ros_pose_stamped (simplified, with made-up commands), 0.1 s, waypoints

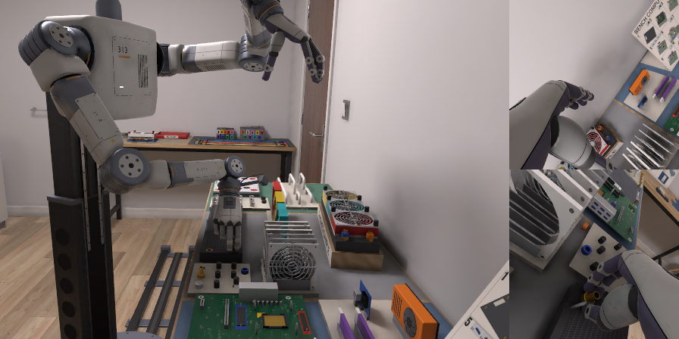R 460 -2 847, 0 0 -100, 42 -91 0, 11, tips 13 33 124, 24 60 125, 5 59 124, -10 41 57, -22 42 51. L 621 -61 1315, 0 0 -100, -100 0 0, 96, tips 15 12 123, 21 -106 124, 4 -106 125, -13 -107 122, -28 -104 102. Base. Camera 888 -906 1299, -37 90 -22, 92 39 3
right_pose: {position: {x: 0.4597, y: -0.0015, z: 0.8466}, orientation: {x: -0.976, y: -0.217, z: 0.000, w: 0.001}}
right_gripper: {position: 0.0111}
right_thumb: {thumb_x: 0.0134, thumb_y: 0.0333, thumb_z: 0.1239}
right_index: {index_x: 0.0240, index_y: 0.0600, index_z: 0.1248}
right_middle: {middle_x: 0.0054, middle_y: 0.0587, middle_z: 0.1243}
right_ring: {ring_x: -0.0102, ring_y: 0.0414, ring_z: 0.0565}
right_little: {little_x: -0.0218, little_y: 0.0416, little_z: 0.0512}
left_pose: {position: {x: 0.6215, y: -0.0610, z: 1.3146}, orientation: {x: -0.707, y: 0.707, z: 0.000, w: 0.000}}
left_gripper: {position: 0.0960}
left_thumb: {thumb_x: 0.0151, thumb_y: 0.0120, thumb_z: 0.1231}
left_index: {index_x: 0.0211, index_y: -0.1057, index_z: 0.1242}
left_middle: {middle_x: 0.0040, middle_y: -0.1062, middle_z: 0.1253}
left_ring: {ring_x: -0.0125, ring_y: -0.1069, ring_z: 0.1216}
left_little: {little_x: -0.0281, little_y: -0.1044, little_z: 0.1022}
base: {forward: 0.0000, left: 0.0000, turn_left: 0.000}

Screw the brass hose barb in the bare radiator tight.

right_pose: {position: {x: 0.4615, y: -0.0018, z: 0.8465}, orientation: {x: -0.935, y: -0.354, z: -0.002, w: 0.001}}
right_gripper: {position: 0.0139}
right_thumb: {thumb_x: 0.0135, thumb_y: 0.0309, thumb_z: 0.1240}
right_index: {index_x: 0.0241, index_y: 0.0623, index_z: 0.1248}
right_middle: {middle_x: 0.0055, middle_y: 0.0609, middle_z: 0.1245}
right_ring: {ring_x: -0.0095, ring_y: 0.0408, ring_z: 0.0571}
right_little: {little_x: -0.0211, little_y: 0.0406, little_z: 0.0521}
left_pose: {position: {x: 0.6218, y: -0.0607, z: 1.3139}, orientation: {x: -0.707, y: 0.707, z: 0.000, w: 0.000}}
base: {forward: -0.0001, left: 0.0001, turn_left: 0.000}
